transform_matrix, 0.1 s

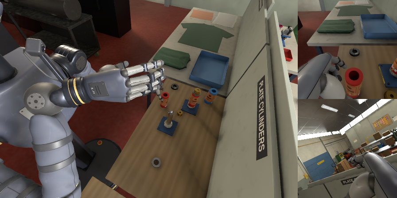R 455 115 699, 32 93 -18, 89 -23 38, 96, tips 15 -12 123, 21 106 124, 4 106 125, -13 107 122, -28 104 102. L 449 493 165, 54 13 -83, 24 -97 0, 56, tips 15 2 125, 15 -95 126, 6 -43 74, -10 -40 66, -21 -39 59. Base. Camera 569 -141 918, -20 58 -79, 94 35 2
right matrix: -0.312 0.894 0.320 0.455 0.283 -0.235 0.930 0.115 0.907 0.381 -0.180 0.699; gripper: 0.096; thumb: 0.015 -0.012 0.123; index: 0.021 0.106 0.124; middle: 0.004 0.106 0.125; ring: -0.013 0.107 0.122; little: -0.028 0.104 0.102
left matrix: 0.806 0.241 0.541 0.449 0.200 -0.971 0.135 0.493 0.557 -0.001 -0.830 0.165; gripper: 0.056; thumb: 0.015 0.002 0.125; index: 0.015 -0.095 0.126; middle: 0.006 -0.043 0.074; ring: -0.010 -0.040 0.066; little: -0.021 -0.039 0.059
base: 0.000 0.000 0.000

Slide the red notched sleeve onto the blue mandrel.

right matrix: -0.312 0.895 0.320 0.455 0.282 -0.234 0.930 0.115 0.907 0.381 -0.180 0.698
left matrix: 0.762 0.397 0.511 0.443 0.330 -0.918 0.221 0.498 0.557 0.000 -0.831 0.167; index: 0.016 -0.095 0.125; ring: -0.010 -0.041 0.066
